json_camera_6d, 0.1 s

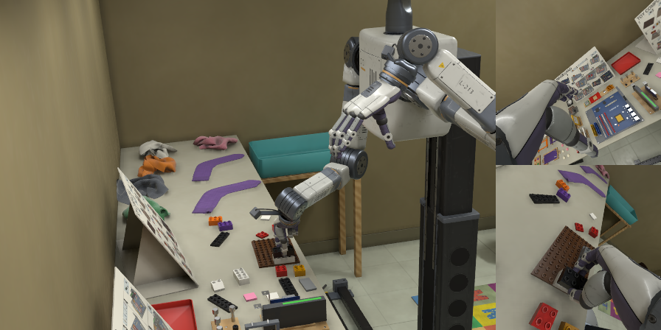R 106 258 1928, 6 94 34, -12 -33 94, 25, tips 14 25 124, 23 66 126, 6 66 125, -10 43 56, -22 42 51. L 232 -36 1269, 7 94 34, 98 -12 14, 96, tips 15 12 123, 21 -106 124, 4 -106 125, -13 -107 122, -28 -104 102. Base. Camera 948, -7 -94 -34
{"right": {"position": [0.106, 0.258, 1.928], "rotation": [-0.990, 0.102, -0.094, -0.123, -0.329, 0.936], "gripper": 0.025, "thumb": [0.014, 0.025, 0.124], "index": [0.023, 0.066, 0.126], "middle": [0.006, 0.066, 0.125], "ring": [-0.010, 0.043, 0.056], "little": [-0.022, 0.042, 0.051]}, "left": {"position": [0.232, -0.036, 1.269], "rotation": [-0.169, -0.323, 0.931, 0.983, -0.120, 0.137], "gripper": 0.096, "thumb": [0.015, 0.012, 0.123], "index": [0.021, -0.106, 0.124], "middle": [0.004, -0.106, 0.125], "ring": [-0.013, -0.107, 0.122], "little": [-0.028, -0.104, 0.102]}, "base": [0.000, 0.000, 0.000]}

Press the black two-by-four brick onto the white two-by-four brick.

{"right": {"position": [0.109, 0.268, 1.933], "rotation": [-0.990, 0.110, -0.093, -0.124, -0.328, 0.936], "gripper": 0.010, "thumb": [0.018, 0.055, 0.114], "index": [0.021, 0.050, 0.121], "middle": [0.005, 0.052, 0.120], "ring": [-0.011, 0.042, 0.056], "little": [-0.022, 0.042, 0.051]}, "left": {"position": [0.231, -0.036, 1.269], "rotation": [-0.169, -0.322, 0.931, 0.983, -0.121, 0.136], "gripper": 0.096, "thumb": [0.015, 0.012, 0.123], "index": [0.021, -0.106, 0.124], "middle": [0.004, -0.106, 0.125], "ring": [-0.013, -0.107, 0.122], "little": [-0.028, -0.104, 0.102]}, "base": [0.000, 0.000, 0.000]}
